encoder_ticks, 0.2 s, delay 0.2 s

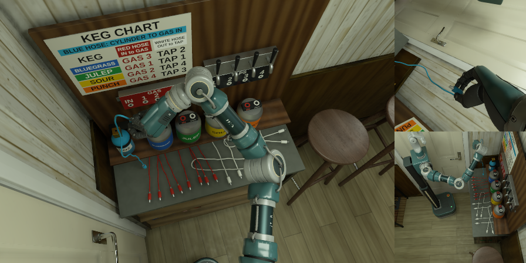R joints 89 41 -45 76 -60 88 61, 602 -110 1383, 67 57 -47, -71 67 -21, 10, tips 15 35 124, 24 60 125, 6 60 125, -10 43 56, -22 41 51. Torso joints 789. Base. Camera 215 -93 2057, 37 -21 -91, -49 -87 0
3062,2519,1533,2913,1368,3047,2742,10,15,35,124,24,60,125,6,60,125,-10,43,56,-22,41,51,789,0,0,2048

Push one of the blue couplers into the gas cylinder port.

3035,2560,1555,3025,1388,3015,2770,0,19,58,114,21,47,120,6,47,119,-10,43,56,-21,41,51,789,0,0,2048
